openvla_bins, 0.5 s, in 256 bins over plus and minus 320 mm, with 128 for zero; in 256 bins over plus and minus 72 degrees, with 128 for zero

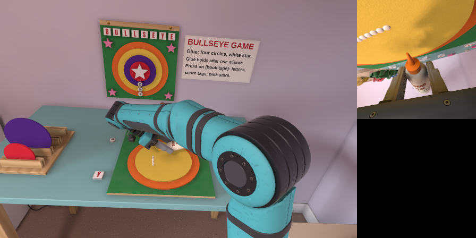R -32 107 842, 79 54 30, 6 -55 83, 36. Camera 600, 8 -85 -52

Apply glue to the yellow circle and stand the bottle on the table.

162 118 139 105 111 193 60
